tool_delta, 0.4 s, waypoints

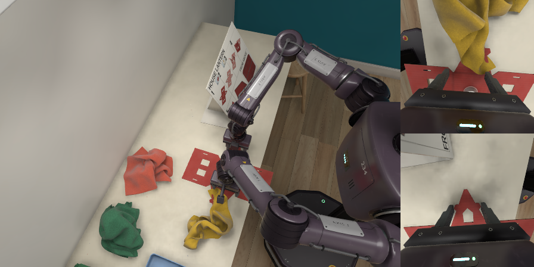R 86 1118 571, 0 100 0, 93 0 -36, 65. L 30 1098 376, 0 100 0, -93 0 36, 85. Base. Camera 1130, -6 86 51, 100 7 0

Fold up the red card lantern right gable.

R524509500500500500498 L500500500 B500500500
